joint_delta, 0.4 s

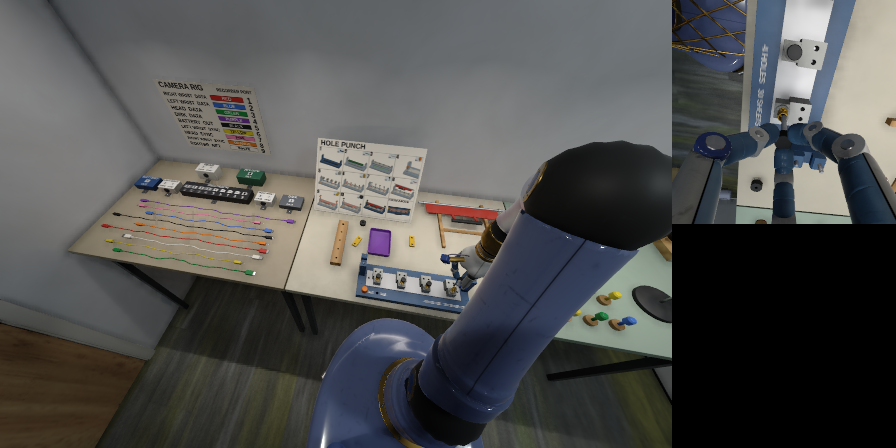R joints 9 19 -18 128 12 34 -15, 378 -144 141, 1 2 -100, 94 -35 0, 11, tips 0 -14 146, 11 6 146, -12 7 146. Torso joints 572. Base. Camera 14 164 790, 61 11 -79, 18 -98 0

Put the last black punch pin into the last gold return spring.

R505500496500495500496489t500507496i489495494m511494494 B500500500
